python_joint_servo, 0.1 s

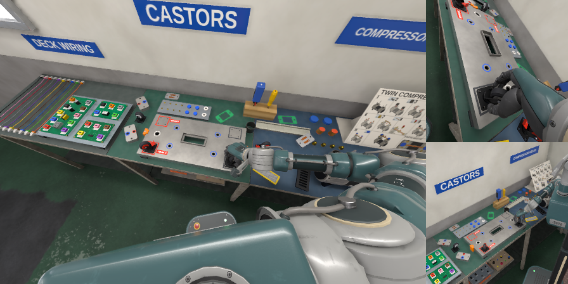R joints 31 69 -78 128 11 -46 61, 379 -154 80, 0 2 -100, 92 40 1, 44, tips 15 17 124, 24 76 126, 7 76 125, -10 41 66, -21 40 59. Torso joints 794. Base. Head -10 60. Camera 137 -17 719, 48 -8 -87, -17 -98 0
arm.servo_j([0.549, 1.198, -1.362, 2.243, 0.193, -0.796, 1.065])
arm.gripper.move(0.044)
arm.move_thumb(0.015, 0.017, 0.124)
arm.move_index(0.024, 0.076, 0.126)
arm.move_middle(0.007, 0.076, 0.125)
arm.move_ring(-0.010, 0.041, 0.066)
arm.move_little(-0.021, 0.040, 0.059)
torso.move(0.794)
base.move(0.000, 0.000, 0.000)
head.move(-0.175, 1.046)

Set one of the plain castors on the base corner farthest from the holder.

arm.servo_j([0.548, 1.198, -1.362, 2.240, 0.194, -0.793, 1.064])
arm.gripper.move(0.047)
arm.move_thumb(0.015, 0.015, 0.124)
arm.move_index(0.024, 0.078, 0.125)
arm.move_middle(0.007, 0.078, 0.125)
arm.move_ring(-0.011, 0.040, 0.067)
arm.move_little(-0.022, 0.040, 0.058)
head.move(-0.173, 1.045)
